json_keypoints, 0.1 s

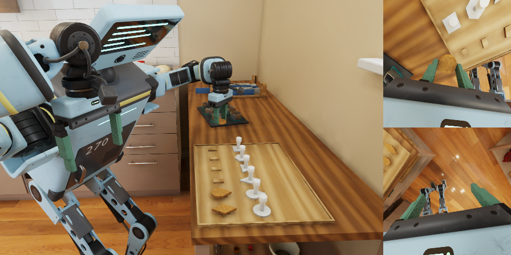R 378 -261 296, 0 0 -100, 0 -100 0, 110. L 364 393 127, 0 0 -100, -20 -98 0, 43. Base. Camera 784 -570 549, -46 79 -40, 87 50 -2
{"right": {"points": [378.0, -261.0, 415.9, 378.1, -195.8, 296.0, 377.9, -325.8, 295.8]}, "left": {"points": [363.1, 392.7, 247.5, 357.2, 361.9, 127.4, 369.8, 424.0, 127.6]}, "base": [0.0, 0.0, 0.000]}

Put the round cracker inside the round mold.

{"right": {"points": [378.2, -261.0, 415.7, 378.3, -195.9, 295.8, 378.1, -325.9, 295.7]}, "left": {"points": [341.2, 443.1, 248.1, 337.9, 412.2, 128.0, 345.7, 474.4, 128.2]}, "base": [0.2, -0.1, 0.000]}
